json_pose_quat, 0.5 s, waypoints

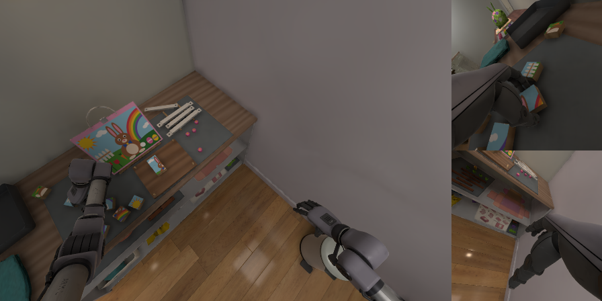R 260 -329 96, 0 0 -100, 86 52 0, 96, tips 15 -12 123, 26 105 124, 5 106 125, -16 106 122, -40 102 103. L 364 644 30, 0 0 -100, 69 -73 0, 60, tips 15 -9 124, 24 -84 126, 5 -84 126, -11 -40 66, -27 -38 59. Base. Head 1 64. Camera 221 1 832, 43 1 -90, 2 -100 0
{"right": {"position": [0.260, -0.329, 0.096], "rotation": [0.001, 0.492, 0.871, 0.001], "gripper": 0.096, "thumb": [0.015, -0.012, 0.123], "index": [0.026, 0.105, 0.124], "middle": [0.005, 0.106, 0.125], "ring": [-0.016, 0.106, 0.122], "little": [-0.040, 0.102, 0.103]}, "left": {"position": [0.364, 0.644, 0.030], "rotation": [0.000, 0.930, 0.369, 0.000], "gripper": 0.060, "thumb": [0.015, -0.009, 0.124], "index": [0.024, -0.084, 0.126], "middle": [0.005, -0.084, 0.126], "ring": [-0.011, -0.040, 0.066], "little": [-0.027, -0.038, 0.059]}, "base": [0.000, 0.000, 0.000], "head": [0.016, 1.124]}

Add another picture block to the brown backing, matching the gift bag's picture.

{"left": {"position": [0.364, 0.644, 0.028], "gripper": 0.053, "thumb": [0.015, -0.014, 0.124], "index": [0.024, -0.081, 0.126], "middle": [0.005, -0.080, 0.126], "ring": [-0.011, -0.040, 0.065]}}
